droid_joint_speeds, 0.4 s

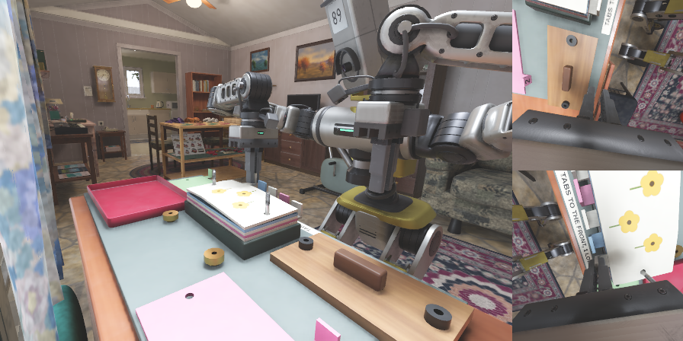R joints 106 33 -88 112 103 -91 -11, 385 -75 89, 6 6 -100, 100 1 7, 4. L joints 124 56 -99 117 116 -99 -27, 352 215 143, 0 0 -100, -100 -1 0, 12. Torso joints 236. Base. Camera 741 407 255, -59 -77 -24, -80 60 2

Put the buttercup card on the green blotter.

[0.03, 0.09, 0.06, 0.11, -0.05, 0.07, 0.03, 1.00, 0.00, 0.00, 0.00, 0.00, 0.00, 0.00, 0.00, 0.89, 0.000, 0.000, 0.000, 0.000]
